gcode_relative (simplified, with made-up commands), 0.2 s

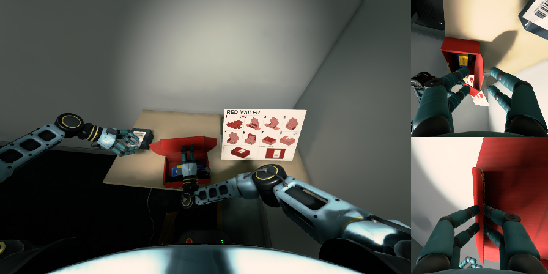R 480 84 197, 98 12 18, 18 3 -98, 0, tips 19 -5 128, 19 7 131, -19 7 131, -19 -5 129. L 476 325 222, 17 -62 -77, 96 27 0, 33, tips 19 25 131, 19 -25 131, -19 -25 131, -19 25 131. Base. Head 0 52. Camera 127 2 732, 61 0 -79, 0 -100 0

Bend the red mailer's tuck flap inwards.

T2 G91 G1 X0.3 Y-2.1 Z-0.3 A0.0 B0.0 C0.0 S33.9
